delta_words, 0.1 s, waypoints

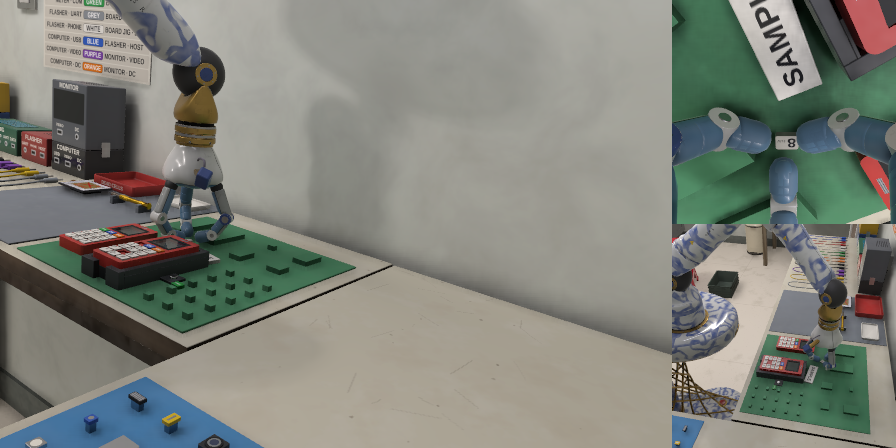R -195 263 826, 1 100 0, -99 1 12, 18, tips 0 -17 133, 15 9 133, -15 8 132. Base. Camera 1122, 3 24 97, 99 -13 0

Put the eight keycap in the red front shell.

R down 4 near 1 tipaway 0 close 9t500506500i495497500m504498500 B500500500
